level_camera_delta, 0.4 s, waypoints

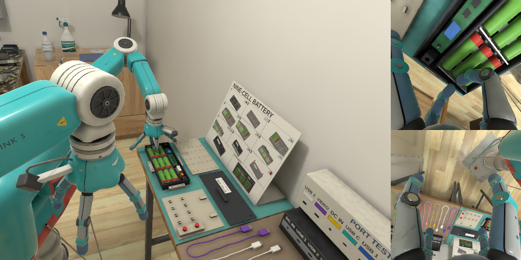R -120 370 314, 0 100 0, 6 0 100, 126, tips 0 -73 123, 72 0 123, 0 72 123, -72 0 123. L -103 674 919, -5 99 10, 40 11 -91, 8, tips 0 11 111, 97 0 108, 0 -11 111, -90 0 114. Base. Camera 699, 6 53 85, 99 -11 0

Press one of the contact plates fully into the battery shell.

R499500500500500500500 L500500500500500500492t500495500i500500500m500505500r494500495 B500500500
